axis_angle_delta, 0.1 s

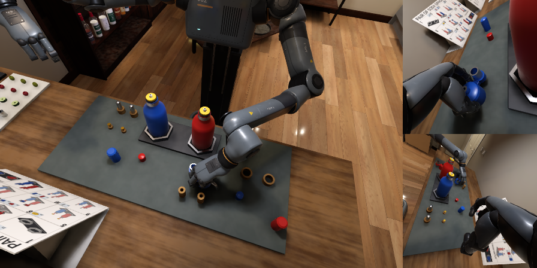R 531 -432 307, 1 -1 -100, 51 86 0, 26, tips 17 17 108, 27 76 109, 6 44 75, -13 41 66. L 653 108 48, -1 0 -100, -63 78 1, 45, tips 16 -14 123, 26 -76 124, 6 -76 124, -13 -40 61. Base. Camera 910 147 704, -54 -13 -83, -28 96 4

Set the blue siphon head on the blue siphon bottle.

right position: 0.0 0.0 0.0; gripper: 2.6; thumb: 0.0 0.0 0.0; index: 0.0 0.0 0.0; middle: 0.0 0.0 -0.1; ring: 0.0 0.0 0.0
left position: 0.0 0.0 0.3; rotation: -0.75 -0.63 0.20 0.1; gripper: 3.0; thumb: 0.3 -3.0 -0.7; index: -0.1 1.6 -0.3; middle: 0.0 1.4 -0.4; ring: 0.0 0.0 -0.1
base: 0.0 0.0 0.0
